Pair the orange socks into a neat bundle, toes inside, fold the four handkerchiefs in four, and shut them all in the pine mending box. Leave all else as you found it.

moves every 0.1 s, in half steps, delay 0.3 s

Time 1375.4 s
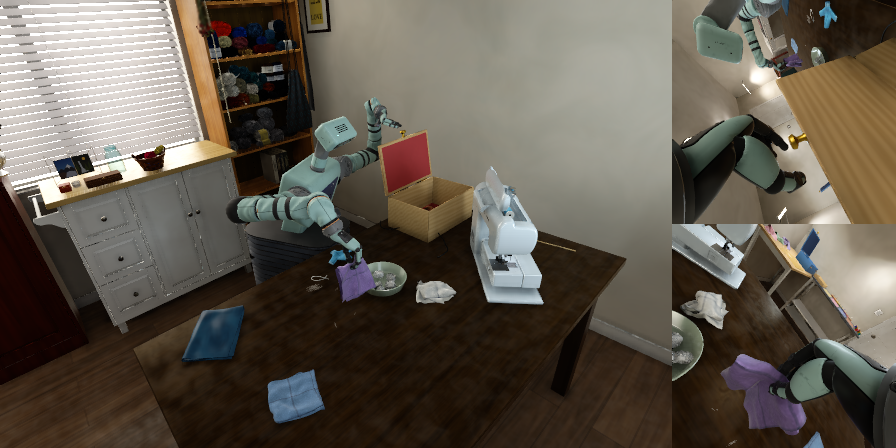C528 R502661484500600500580500440000t513532605i518545604m503544604e413627519 L564611686582536457542511590022t513485604i513437605m505463562e538662750

R556482546500506500500
R554482545500504498500
R554482545500504498500
R554482545500506500500
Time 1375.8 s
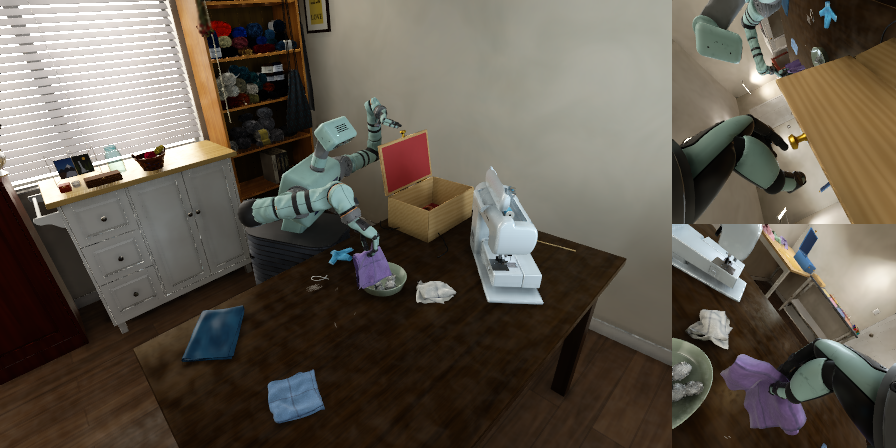C528 R516658493499600500577501436000t513532605i518545604m503544604e425628513 L564611686582537457542511590022t513485604i513437605m505463562e538662750

R553484543500506500500
R551484542498504500500
R549484544498504500500
R547486544500506498500
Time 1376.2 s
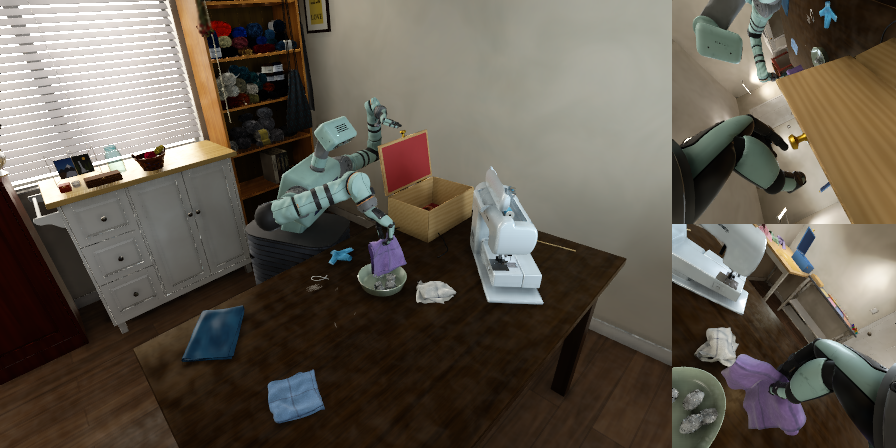C528 R529654503500600501575501433000t513532605i518545605m503544604e439629509 L564611686582536457542511590022t513485604i513437605m505463562e538662750

R545486543
R543486543500504500500
R541486541500504500500
R541488541500504498500
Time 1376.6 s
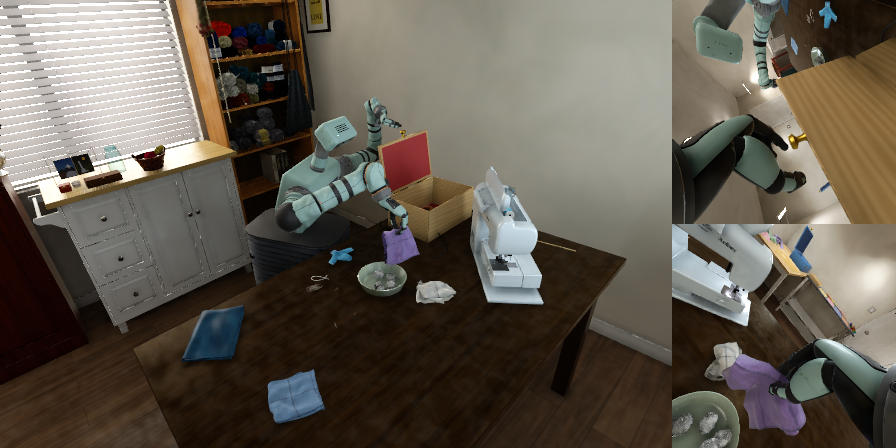C528 R541651512500600500572500430000t513532605i518545605m503544604e455630508 L565611686582537457542511590022t513485604i513437605m505463562e538662750

R539488540500504498500
R537488540498504500500
R534490537498504500500
R534490535500504500500
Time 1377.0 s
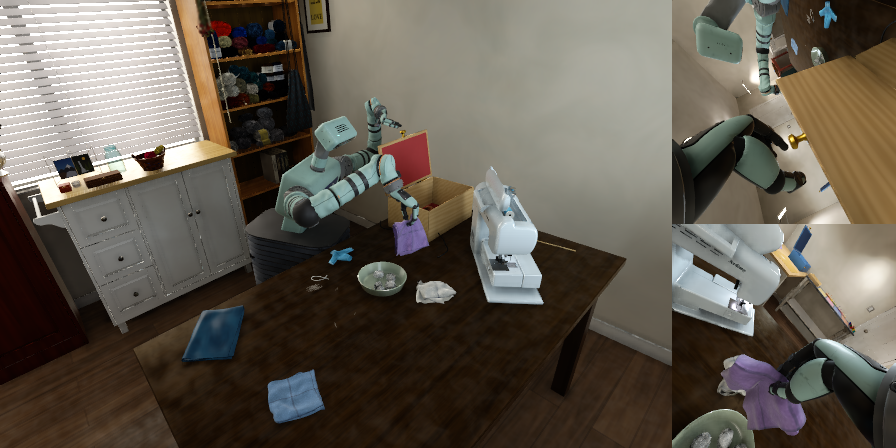C528 R551649521500600501569501428000t513532605i518545605m503544604e468629510 L565611686582537457542511590022t513485604i513437605m505463562e538662750

R532490535500504498500
R530490534500504498500
R528490532
R525492527500502500500
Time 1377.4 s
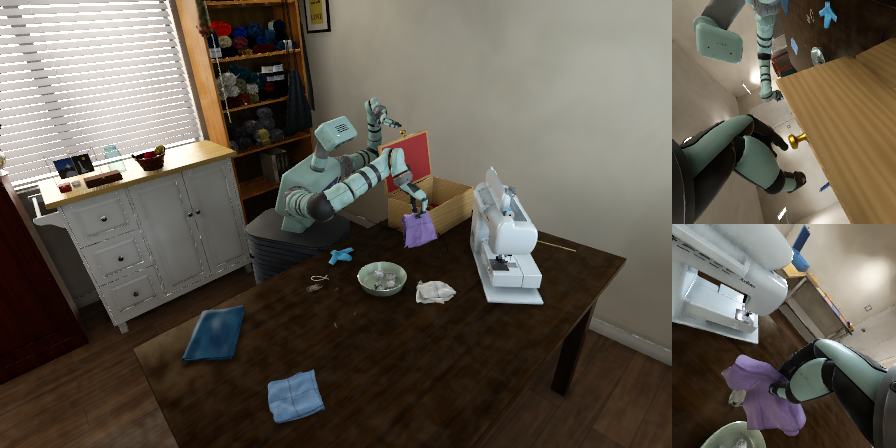C528 R559647530499600500567501426000t513532605i518545605m503544604e479626515 L565611686582537457542511590022t513485604i513437605m505463562e538662750

R513494517
hold
hold
R496498497500500498500
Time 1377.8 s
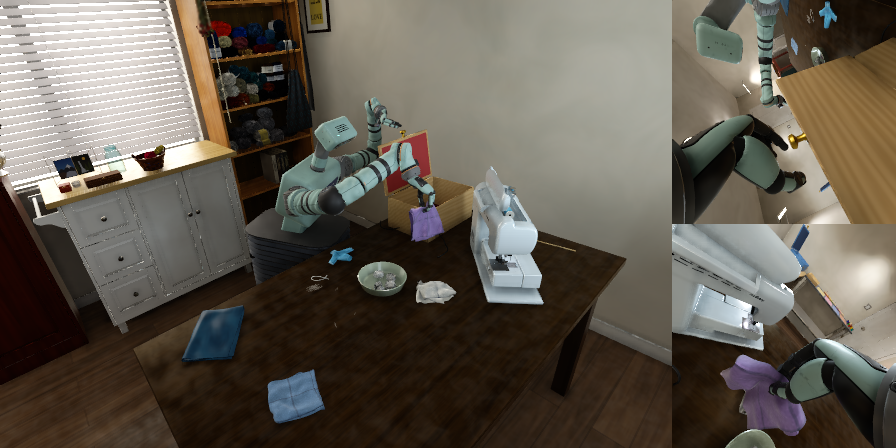C528 R567646537499600501565501424000t513532605i518545605m503544604e488624521 L565611686582537457542511590022t513485604i513437605m505463562e538662750

hold
hold
hold
hold
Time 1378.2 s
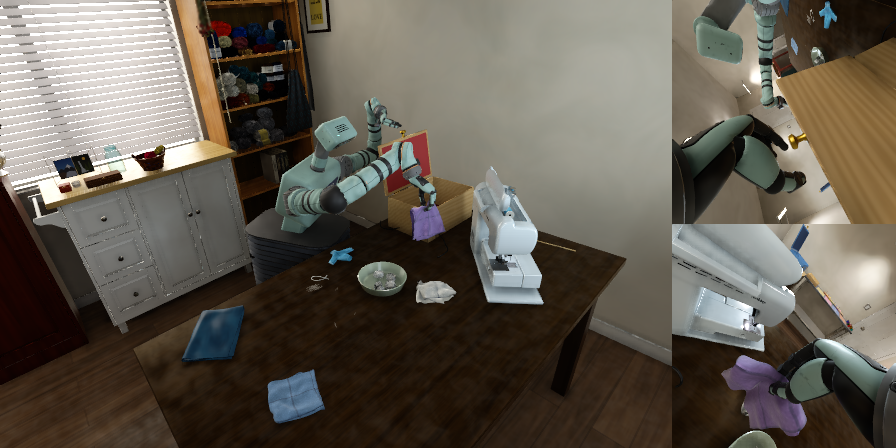C528 R567646537500600501565501424000t513532605i518545605m503544604e488624521 L564611686582536457542511590022t513485604i513437605m505463562e538662750

R496496499
R494496497
hold
hold
hold
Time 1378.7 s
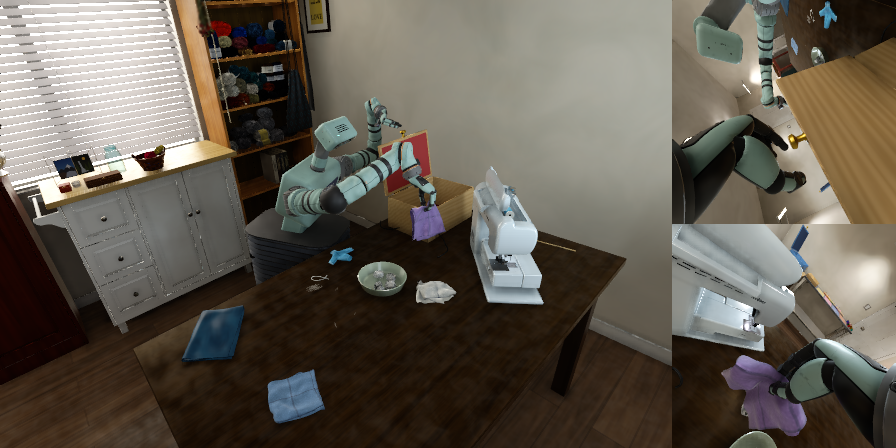C528 R567646537500600501565500424000t513532605i518545605m503544604e488624521 L565611686582536457542511590022t513485604i513437605m505463562e538662750

hold
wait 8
R501490516
R506482534
R510478543
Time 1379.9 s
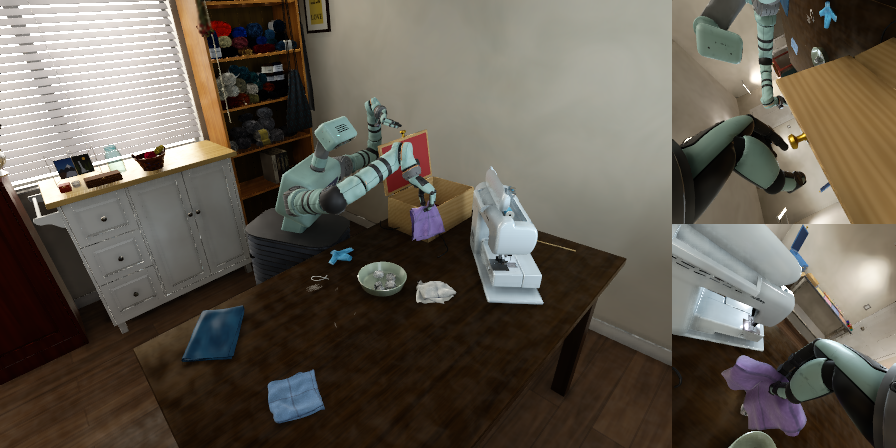C528 R567646537500600501565500424000t513532605i518545605m503544604e488624521 L565611686582536457542511590022t513485604i513437605m505463562e538662750

R509478547
R509480549
R511478549
R512478551
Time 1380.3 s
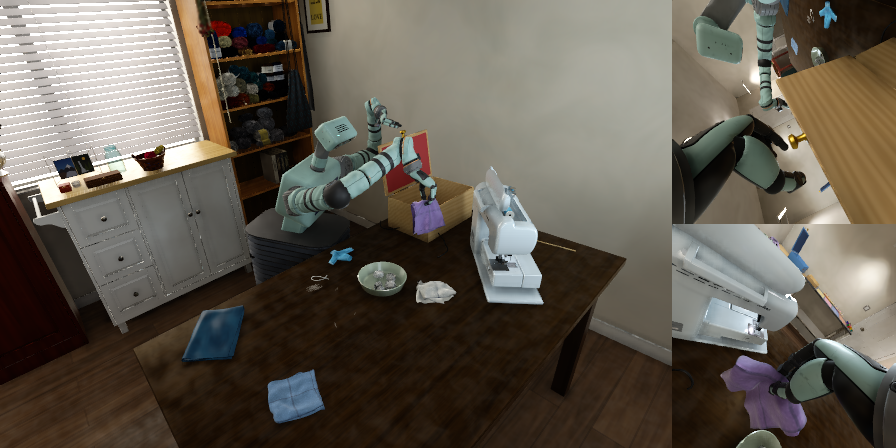C528 R569643544500600500565500424000t513532605i518545605m503544605e491621524 L565611686582536457542511590022t513485604i513437605m505463562e538662750

R512480553
R513482558498500500500
R513484558
R513486562500500498500
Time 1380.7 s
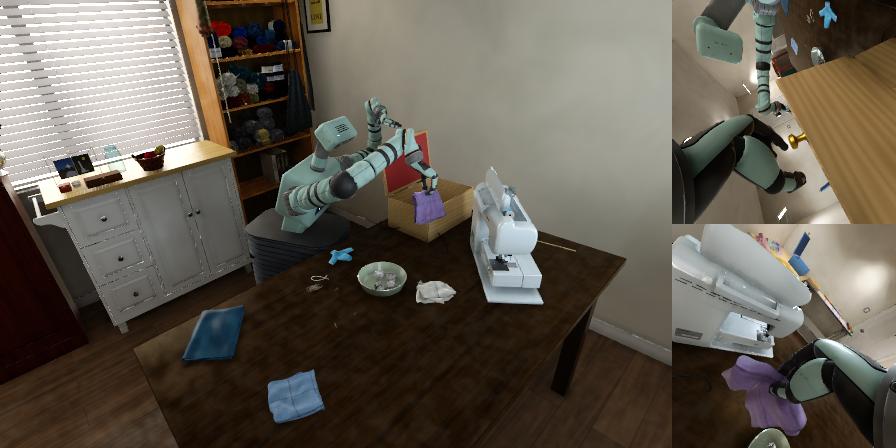C528 R573638556500600501565501424000t513532605i518545605m503544605e497617532 L565611686582536457542511590022t513485604i513437605m505463562e538662750

R514488562
R516490564
R516494566
R517498572
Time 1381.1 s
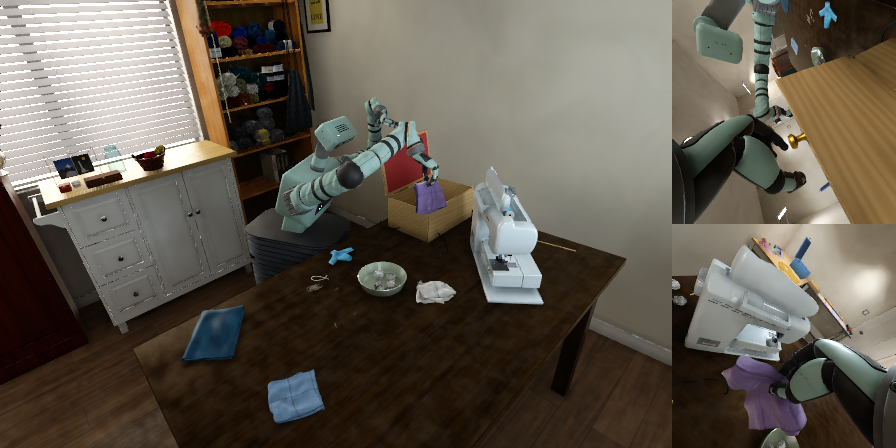C528 R576636569500600500565500424000t513532605i518545604m503544605e503612542 L565611686582537457542511590022t513485604i513437605m505463562e538662750

R519498579
R519500583e533508580
R519502583e531514583
R518502577
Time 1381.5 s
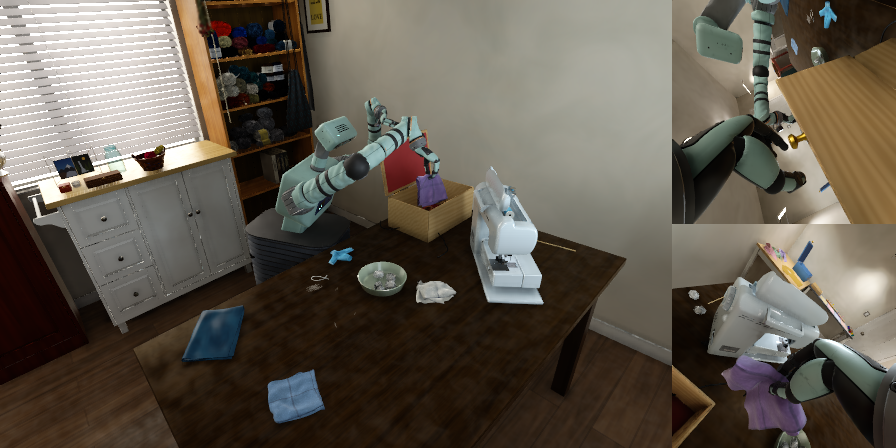C528 R581635585500600500565500424000t513532605i518545604m503544605e508610555 L565611686582537457542511590022t513485604i513437605m505463562e538662750

R517504569
R514504556
R508508542
R505520527497500495500
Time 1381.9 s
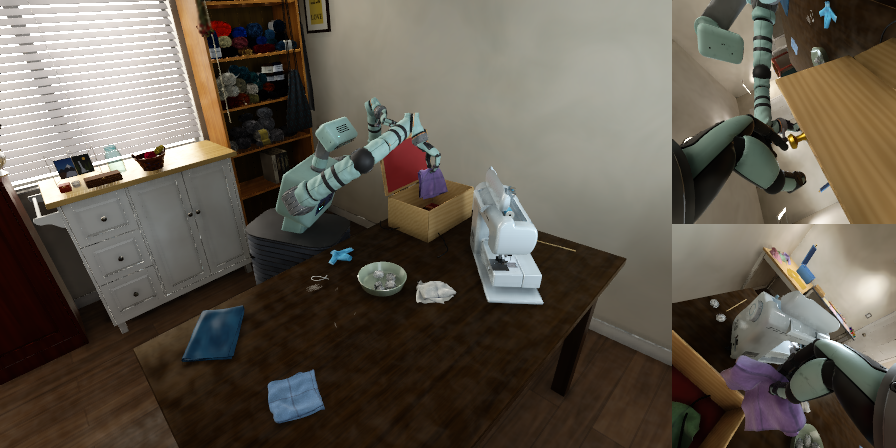C528 R587636603499600500565500424000t513532605i518545604m503544605e514611573 L565611686582537457542511590022t513485604i513437605m505463562e538662750

R503536517495500495500
R500556510493500493500
R498568508493500493500
R499568504495500495500
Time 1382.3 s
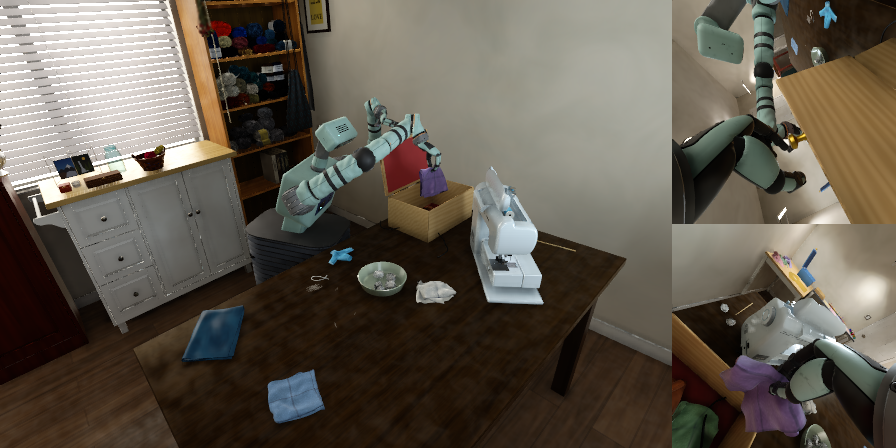C528 R589640612501600498565498424000t513532605i518545604m503544605e516614584 L565611686582536457542511590022t513485604i513437605m505463562e538662750

R498562502495500495500
R498556500495500495500
R499552496495500495500
R499548494495500495500
